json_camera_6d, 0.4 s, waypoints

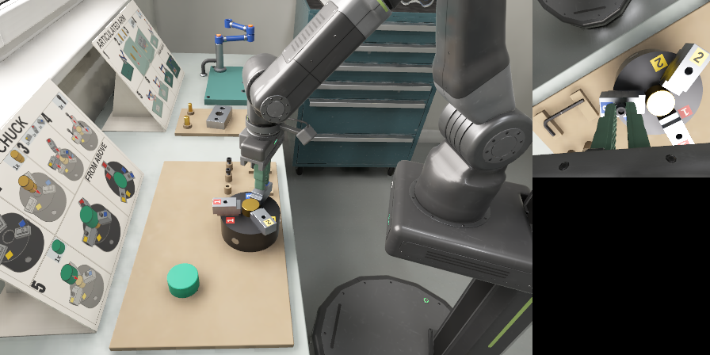R -9 7 760, -4 77 64, -39 58 -72, 11. Base. Camera 602, 4 -77 -64
{"arm": {"position": [-0.009, 0.007, 0.760], "rotation": [0.921, 0.275, -0.277, -0.389, 0.577, -0.718], "gripper": 0.011}, "base": [0.000, 0.000, 0.000]}

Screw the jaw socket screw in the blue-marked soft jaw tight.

{"arm": {"position": [-0.009, 0.008, 0.761], "rotation": [0.281, 0.619, -0.734, -0.959, 0.154, -0.237], "gripper": 0.000}, "base": [0.000, 0.000, 0.000]}
